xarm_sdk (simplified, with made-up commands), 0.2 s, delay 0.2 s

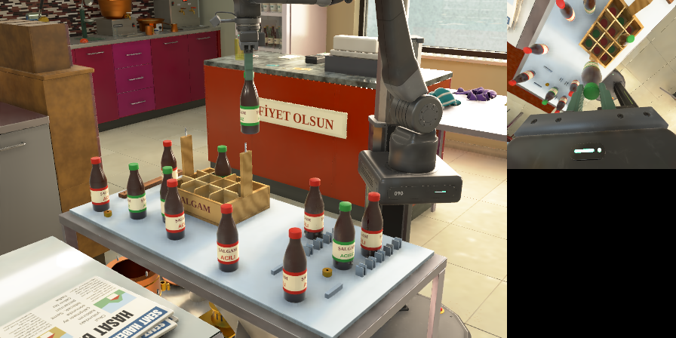R 183 -520 448, 1 0 -100, -100 -2 -1, 28. Base. Camera 1703 -574 724, -94 4 -34, 5 100 -2
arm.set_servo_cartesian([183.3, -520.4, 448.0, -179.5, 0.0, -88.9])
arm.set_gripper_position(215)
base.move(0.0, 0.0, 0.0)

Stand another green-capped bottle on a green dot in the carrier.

arm.set_servo_cartesian([110.4, -543.6, 415.1, -179.6, 0.0, -98.2])
arm.set_gripper_position(0)
base.move(-0.1, 0.0, 0.0)
